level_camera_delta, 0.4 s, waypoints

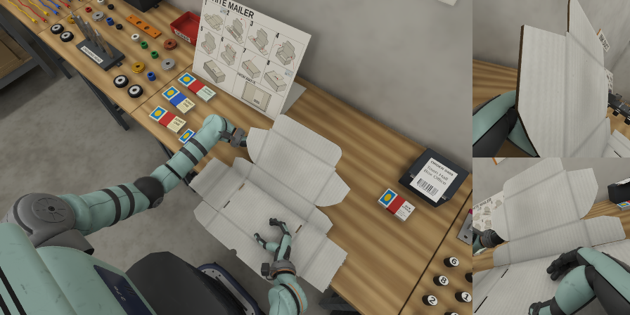R 18 808 194, -63 42 65, 75 10 66, 46, tips 12 9 104, 18 69 105, 6 65 104. L 42 775 389, 43 31 -85, -89 -2 -46, 42, tips 11 -12 105, 18 -67 105, 4 -68 106. Base. Camera 1678, -7 88 47, 100 8 0

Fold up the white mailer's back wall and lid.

R500509500497500501503t500500500i500500500m489508502 L477494472513505495504t505504500i500500500 B499500500
